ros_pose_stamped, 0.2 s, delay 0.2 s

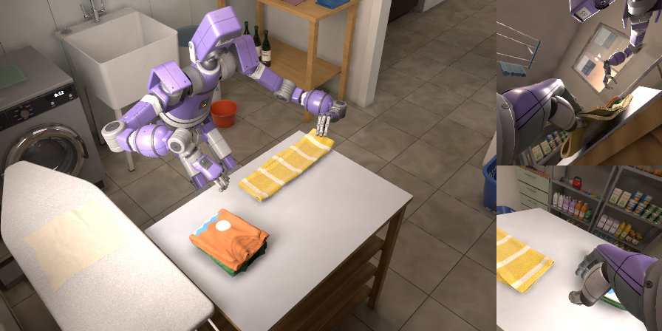R 515 -309 957, -4 26 -97, 99 13 0, 36, tips 15 21 124, 21 72 126, 4 73 125, -12 73 122. L 530 252 870, 38 -82 -43, 0 47 -88, 1, tips 15 -36 125, 22 -52 126, 4 -52 127, -13 -47 122. Base. Camera 1480 -1016 2102, -56 49 -67, 68 73 -3
right_pose: {position: {x: 0.5148, y: -0.3092, z: 0.9567}, orientation: {x: -0.652, y: -0.746, z: -0.086, w: 0.099}}
right_gripper: {position: 0.0361}
right_thumb: {thumb_x: 0.0153, thumb_y: 0.0214, thumb_z: 0.1241}
right_index: {index_x: 0.0209, index_y: 0.0722, index_z: 0.1256}
right_middle: {middle_x: 0.0039, middle_y: 0.0726, middle_z: 0.1252}
right_ring: {ring_x: -0.0124, ring_y: 0.0729, ring_z: 0.1216}
left_pose: {position: {x: 0.5298, y: 0.2519, z: 0.8701}, orientation: {x: -0.098, y: 0.841, z: -0.506, w: 0.164}}
left_gripper: {position: 0.0009}
left_thumb: {thumb_x: 0.0146, thumb_y: -0.0356, thumb_z: 0.1253}
left_index: {index_x: 0.0218, index_y: -0.0515, index_z: 0.1261}
left_middle: {middle_x: 0.0037, middle_y: -0.0515, middle_z: 0.1270}
left_ring: {ring_x: -0.0127, ring_y: -0.0468, ring_z: 0.1219}
base: {forward: 0.0000, left: 0.0000, turn_left: 0.000}

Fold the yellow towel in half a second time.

right_pose: {position: {x: 0.5149, y: -0.3083, z: 0.9568}, orientation: {x: -0.652, y: -0.746, z: -0.086, w: 0.099}}
right_gripper: {position: 0.0362}
right_thumb: {thumb_x: 0.0153, thumb_y: 0.0215, thumb_z: 0.1241}
right_middle: {middle_x: 0.0039, middle_y: 0.0725, middle_z: 0.1252}
right_ring: {ring_x: -0.0121, ring_y: 0.0727, ring_z: 0.1216}
left_pose: {position: {x: 0.5298, y: 0.2329, z: 0.9055}, orientation: {x: -0.089, y: 0.869, z: -0.457, w: 0.170}}
left_gripper: {position: 0.0000}
left_thumb: {thumb_x: 0.0167, thumb_y: -0.0569, thumb_z: 0.1180}
left_index: {index_x: 0.0196, index_y: -0.0386, index_z: 0.1209}
left_middle: {middle_x: 0.0045, middle_y: -0.0429, middle_z: 0.1228}
left_ring: {ring_x: -0.0126, ring_y: -0.0466, ring_z: 0.1219}
